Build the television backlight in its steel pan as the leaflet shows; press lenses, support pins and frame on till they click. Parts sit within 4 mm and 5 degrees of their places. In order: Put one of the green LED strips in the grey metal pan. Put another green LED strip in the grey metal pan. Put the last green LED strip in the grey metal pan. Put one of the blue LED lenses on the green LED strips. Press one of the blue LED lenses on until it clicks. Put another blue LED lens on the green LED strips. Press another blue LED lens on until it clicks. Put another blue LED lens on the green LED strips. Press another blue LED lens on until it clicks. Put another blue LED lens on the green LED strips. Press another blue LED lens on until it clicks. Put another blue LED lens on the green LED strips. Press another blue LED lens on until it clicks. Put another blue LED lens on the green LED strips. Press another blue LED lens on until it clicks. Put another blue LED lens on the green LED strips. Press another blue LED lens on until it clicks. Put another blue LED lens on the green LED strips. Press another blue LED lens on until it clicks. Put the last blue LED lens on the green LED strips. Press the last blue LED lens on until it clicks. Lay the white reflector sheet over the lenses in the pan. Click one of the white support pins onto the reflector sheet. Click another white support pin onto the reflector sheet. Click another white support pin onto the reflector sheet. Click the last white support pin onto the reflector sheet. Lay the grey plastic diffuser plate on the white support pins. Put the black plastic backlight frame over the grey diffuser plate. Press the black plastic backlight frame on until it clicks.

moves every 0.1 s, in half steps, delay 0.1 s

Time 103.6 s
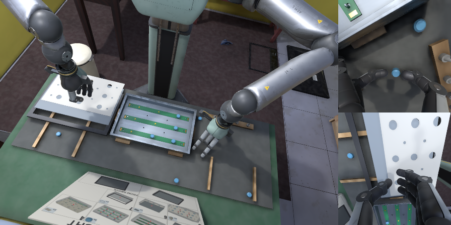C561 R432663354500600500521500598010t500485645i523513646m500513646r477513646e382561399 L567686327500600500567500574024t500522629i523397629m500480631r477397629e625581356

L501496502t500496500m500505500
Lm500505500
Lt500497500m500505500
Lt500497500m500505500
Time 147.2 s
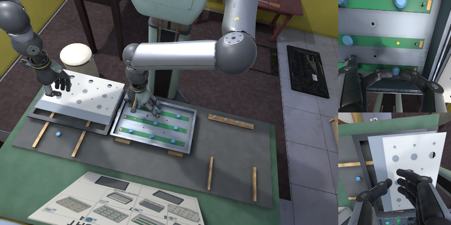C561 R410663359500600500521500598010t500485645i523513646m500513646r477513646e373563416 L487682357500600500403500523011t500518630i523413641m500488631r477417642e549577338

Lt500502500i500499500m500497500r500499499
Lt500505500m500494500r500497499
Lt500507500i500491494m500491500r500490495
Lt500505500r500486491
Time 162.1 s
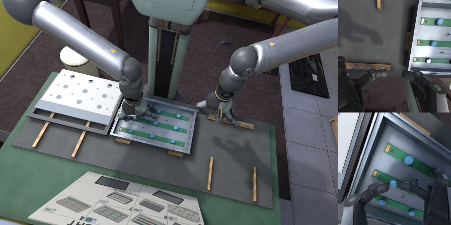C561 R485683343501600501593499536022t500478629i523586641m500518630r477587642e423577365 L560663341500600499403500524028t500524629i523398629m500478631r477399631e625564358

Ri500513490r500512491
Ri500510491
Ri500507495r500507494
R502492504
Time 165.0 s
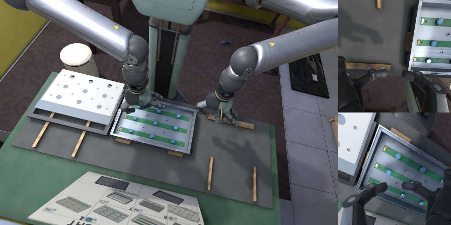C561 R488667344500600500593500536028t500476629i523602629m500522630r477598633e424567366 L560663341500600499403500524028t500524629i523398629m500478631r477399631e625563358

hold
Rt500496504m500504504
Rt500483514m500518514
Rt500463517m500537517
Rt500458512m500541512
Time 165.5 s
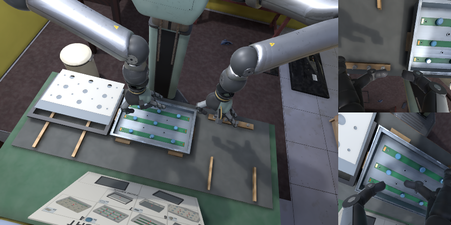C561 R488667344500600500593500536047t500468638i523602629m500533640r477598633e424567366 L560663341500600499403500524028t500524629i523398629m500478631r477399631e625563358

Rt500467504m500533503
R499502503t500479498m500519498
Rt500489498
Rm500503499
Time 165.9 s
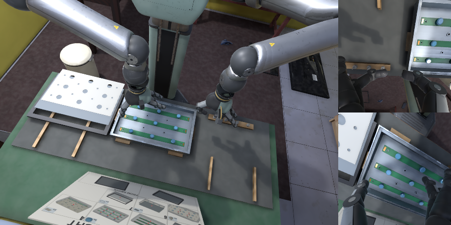C561 R488667344500600500593500536126t500428646i523602629m500572647r477598633e424567366 L560663341500600500403500524028t500524629i523398629m500478631r477399631e625563358

Rt500498500m500499500
R485502507498494501500t500508500m500496500 L515500500
R465502514498486501500t500512500m500492500 L539500493
R444500521498476501500m500491500 L563500489502500499500
R431500527496470502500t500508499m500490500 L582502487
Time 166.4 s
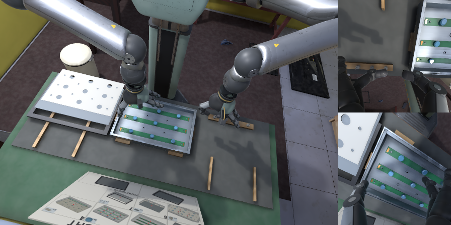C561 R485667345500600500591501541119t500432646i523602629m500569647r477598633e421566367 L564663340500600500403500524028t500524629i523398629m500478631r477399631e629564361

R426500527496468502500t500507499m500490500 L578502487
R425500527497468503500t500506500m500489500 L561500490
R423502528497466503500t500506500m500489500e439484541 L537500494
R423502528498466501500t500506500m500489500e440482547 L513502499
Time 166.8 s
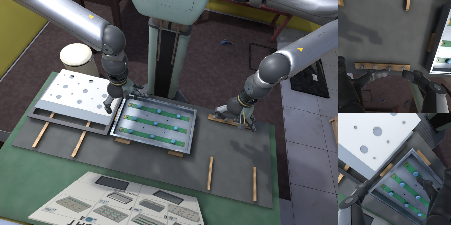C561 R470667351498600497579503561097t500441645i523602629m500556647r477598633e407564374 L580663337500600500403499524028t500524629i523398629m500478631r477399631e639568372

R422502526499468503500t500507500m500489500
R422502526497468503500t500508500m500488500 L499500503
R425502527497466503500t500508500m500488500
R425502529497466503500t500508500m500488500
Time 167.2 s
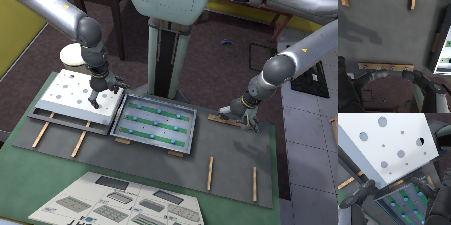C561 R453667356498600495561505579077t500447645i523602629m500543647r477598633e394562385 L582663336500600500403500524028t500524629i523398629m500478631r477399631e640569373

R425500527496468502500t500508500m500488500
R425500527496468502500t500509500m500489500
R426502527497468503500t500509500m500495500e455500571
R430502525497468503500t500509500m500496500e461500570
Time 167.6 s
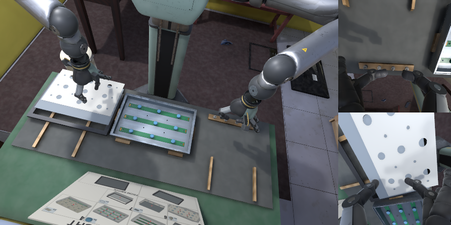C561 R436667362498600492539508592055t500456646i523602629m500529647r477598633e381563401 L582663336500600500403500524028t500524629i523398629m500478631r477399631e640569374

R445506520499476503500t500510500e469510558
R467516515499486503500t500511500m500498500e479520536
R485516507t500502499m500497499
R495508502500498500500t500510497i500497502m500484495r500503498 L500502500
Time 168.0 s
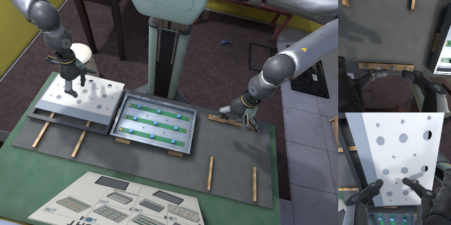C561 R424668367498600491521510597039t500468646i523602629m500525647r477598633e373566414 L582662336500600500403500524028t500524629i523398629m500478631r477399631e640568373

Rt500503500i500501500m500499500r500505496
Rt500502500m500500501r500504496
Rt500502501m500508502
Rr500502498
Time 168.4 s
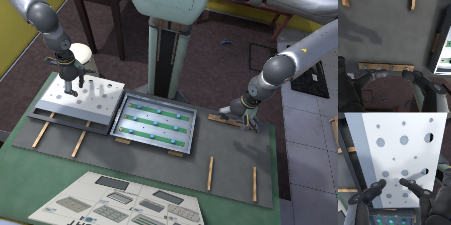C561 R424669366498600491521510597030t500472645i523602629m500520646r477601631e373566415 L582663336500600500403500524028t500524629i523398629m500478631r477399631e640568373

Rr500502498
R503502501
hold
hold
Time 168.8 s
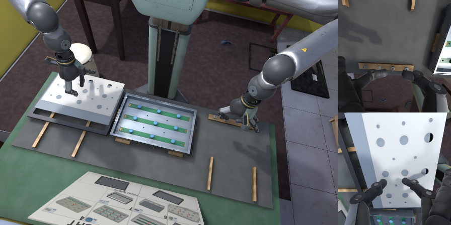C561 R424669366498600491521510597033t500474645i523603629m500524646r477599632e373566414 L582663336500600500403500524028t500524629i523398629m500478631r477399631e640568373

R501504502
R500520500r500503498
R500536500
R500542500501498502500r500504496e502524486
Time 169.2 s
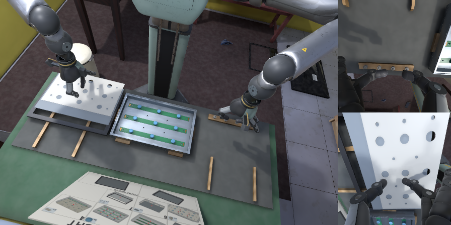C561 R424672366498600491521510597033t500474645i523603629m500525646r477600632e373567414 L582663336500600500403500524028t500524629i523398629m500478631r477399631e640568373

R500538500e500532491
R501530502r500502498
R499524503
R501512502
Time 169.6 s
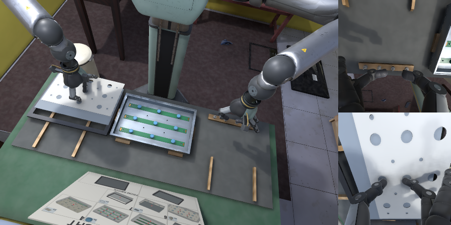C561 R424679366498600491520509598033t500474645i523603629m500524646r477602629e374573411 L582663336500600500403500524028t500524629i523398629m500478631r477399631e640568373

hold
Rm500501502
hold
Rt500502500
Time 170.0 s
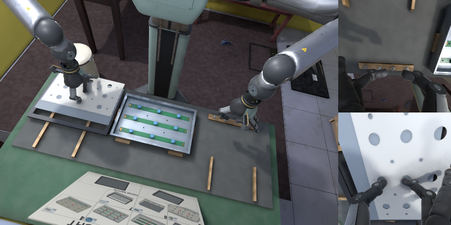C561 R425679366498600491520509598032t500474645i523603629m500524645r477603629e374573411 L582663336500600500403500524028t500524629i523398629m500478631r477399631e640568373

Rt500505500m500497501
Rt500505500
Rt500505500m500497501
Rt500505500m500497501
Rt500505500m500497501
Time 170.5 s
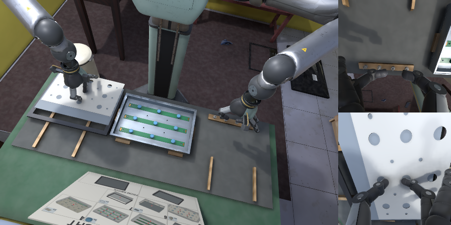C561 R425679366498600492520509598026t500478645i523603629m500522646r477603629e374573411 L582663336500600500403500524028t500524629i523398629m500478631r477399631e640568373

Rt500505500m500497501
R498508501t500505500m500497501
Rt500505500m500497501
Rt500501500m500497501
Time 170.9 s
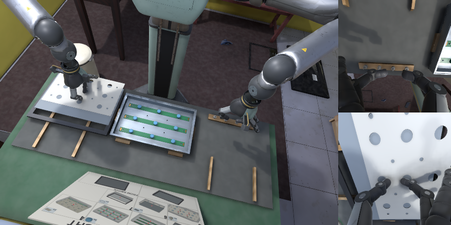C561 R425679366498600491520509598019t500483645i523603629m500520646r477603629e374573411 L582663336500600500403500524028t500524629i523398629m500478631r477399631e640568373

Rt500505498i500499501m500495499r500499501
Rt500513495i500495504m500483494r500495504
Rt500520490i500494505m500472487r500494505
Rt500522489i500494505m500469486r500494505
Ri500494505r500494505
Ri500494505r500494505
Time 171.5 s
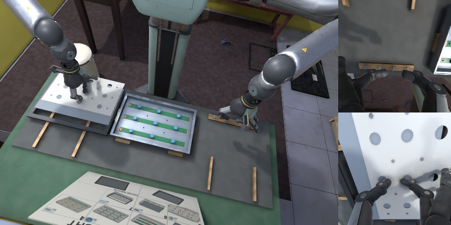C561 R425679366498600491520509598019t500483645i523598633m500520646r477597633e374573411 L582663336500600500403500524028t500524629i523398629m500478631r477399631e640568373

Ri500493505r500493505
Ri500493504r500493504
Ri500495503r500493504
Ri500494503r500493504
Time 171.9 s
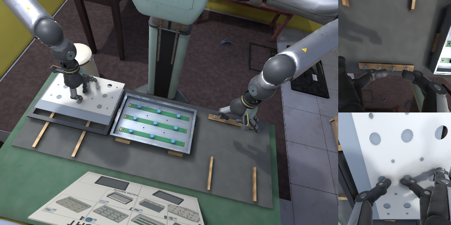C561 R425679366498600491520509598019t500483645i523590639m500520646r477589639e374573411 L582663336500600500403500524028t500524629i523398629m500478631r477399631e640568373

Ri500493504r500493504
hold
Ri500494503r500496502
hold
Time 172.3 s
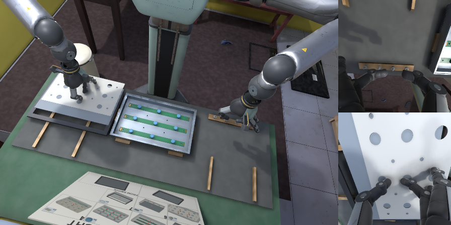C561 R425679366498600491520509598019t500483645i523583643m500520646r477582643e374573411 L582663336500600500403500524028t500524629i523398629m500478631r477399631e640568373

hold
R498490501i500497501r500497501
R501468502
R513444501
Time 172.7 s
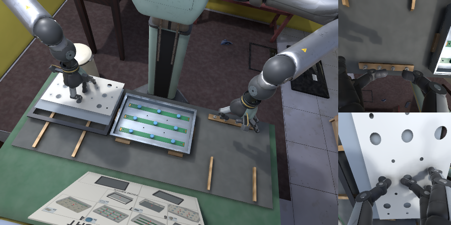C561 R425677366498600491520509598019t500484645i523578645m500521647r477579645e374573411 L582663336500600500403500524028t500524629i523398629m500478631r477399631e640568373

R530436499
R562456496
R589484493502500499500e550478416
R601500490e566484402
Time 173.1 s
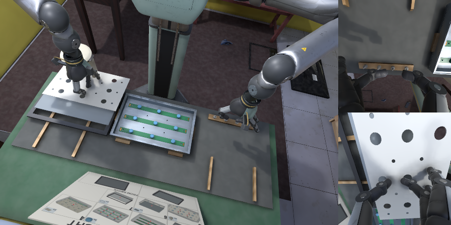C561 R434666365498600491520510598019t500484645i523577645m500521647r477578645e376567408 L582662336500600500403500524028t500524629i523398629m500478631r477399631e640568373

R602502487502500499500e570490407
R601504490504500498500e577496413
R600502492e580496420 Le497492497
R598502493
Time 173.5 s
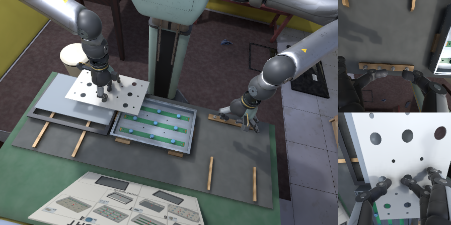C561 R459667362498600493520507598019t500484645i523577645m500521647r477578645e396565382 L582663336500600500403500524028t500524629i523398629m500478631r477399631e640568373

R599502491502500499500
R598502489
R599502491501500497500e594498451
R600502492501500497500e602478458
